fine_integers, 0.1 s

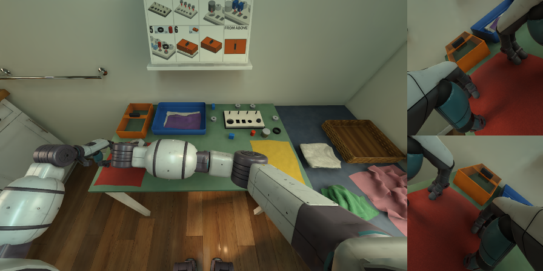R 547 319 20, 1 0 -100, 99 16 1, 48, tips 21 14 153, 30 83 154, 6 82 155. L 546 485 21, 1 0 -100, -99 15 -1, 48, tips 21 -20 154, 30 -82 155, 6 -96 155. Base. Head 0 52. Camera 168 -1 693, 62 0 -79, 0 -100 0
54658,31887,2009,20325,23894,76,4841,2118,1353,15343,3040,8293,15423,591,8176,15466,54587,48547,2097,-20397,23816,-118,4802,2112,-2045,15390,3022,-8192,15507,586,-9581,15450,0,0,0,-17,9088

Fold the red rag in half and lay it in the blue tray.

55274,31781,1410,20330,23785,125,3070,2170,1911,15334,2940,7893,15523,591,7676,15466,55098,48649,1597,-20373,23770,-158,3078,2112,-2845,15290,3022,-7492,15407,588,-9612,15457,-5,-3,-2,-14,9083
